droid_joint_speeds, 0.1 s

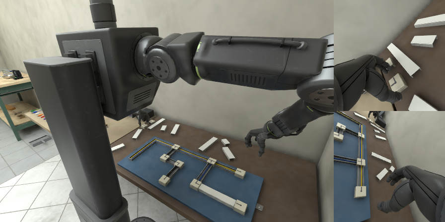R joints 16 91 -58 105 129 -25 -74, 358 -397 140, 0 0 -100, 64 77 0, 50, tips 13 8 104, 20 71 105, 5 71 106, -8 34 56, -18 33 50. L joints 26 62 -71 100 9 -36 72, 436 301 27, 0 0 -100, -100 5 0, 56, tips 12 -5 105, 20 -73 105, 5 -74 105, -9 -34 56, -18 -33 50. Torso joints 875. Base. Camera -282 -465 580, 72 56 -42, 60 -80 -5

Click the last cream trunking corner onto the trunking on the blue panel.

[0.00, 0.00, 0.00, 0.00, 0.01, 0.00, -0.01, 0.38, 0.000, 0.000, 0.000, 0.000, 0.000, 0.000, 0.000, 0.000, 0.000, 0.000, 0.000, 0.000, 0.000, 0.000, 0.000, -0.05, -0.07, 0.02, -0.13, -0.06, 0.07, 0.01, 0.43, 0.000, 0.000, 0.000, 0.000, 0.000, 0.000, 0.000, 0.000, 0.000, 0.000, 0.000, 0.000, 0.000, 0.000, 0.000, 0.000, 0.000, 0.000, 0.00]
